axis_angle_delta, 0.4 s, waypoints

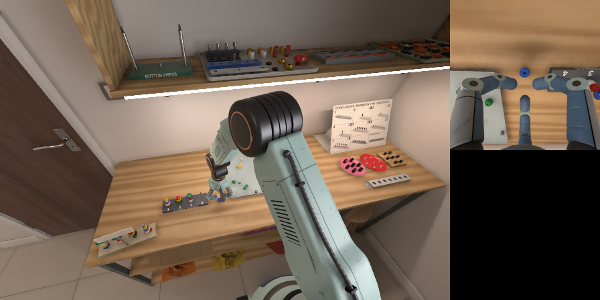R 461 158 54, 0 1 -100, 46 89 1, 29, tips 0 -23 133, 19 11 132, -19 11 132. Base. Camera 49 197 774, 70 -11 -71, -16 -99 0

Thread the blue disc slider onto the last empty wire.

position: -0.3 -0.1 -5.1; rotation: -0.89 -0.42 -0.18 0.3; gripper: 2.9; thumb: 0.0 0.0 0.0; index: 0.0 0.0 0.0; middle: 0.0 0.0 0.0
base: 0.0 0.0 0.0
